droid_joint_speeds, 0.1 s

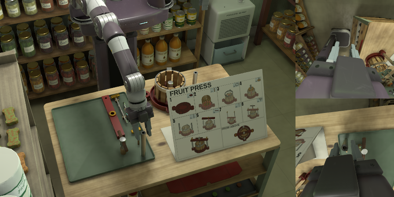R joints -6 74 9 33 1 46 0, 700 -122 1015, 31 4 -95, 10 -100 -1, 38. L joints 82 -12 34 128 0 31 0, 92 411 1136, 0 -1 -100, 99 -14 0, 36. Torso joints 862. Base. Camera 1646 -447 2173, -68 25 -69, 34 94 1

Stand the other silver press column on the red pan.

[0.00, 0.09, -0.06, -0.07, 0.00, 0.06, 0.00, 0.59, 0.00, 0.00, 0.00, 0.00, 0.00, 0.00, 0.00, 0.62, 0.000, 0.000, 0.000, 0.00]
